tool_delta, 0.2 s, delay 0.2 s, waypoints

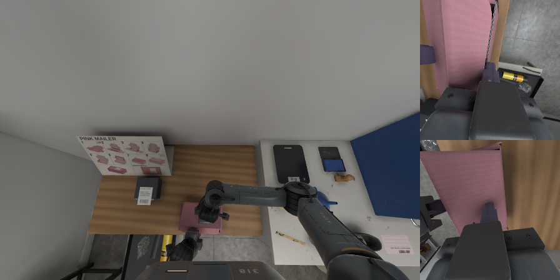R -37 834 -57, -16 99 -7, 5 8 100, 0. L -62 870 -164, 19 97 15, -6 16 -99, 0. Base. Head 0 69. Camera 1748, 0 93 36, 100 0 0

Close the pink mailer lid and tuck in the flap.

R499495506501500500500 L500484499501500500500 B500500500 E500500
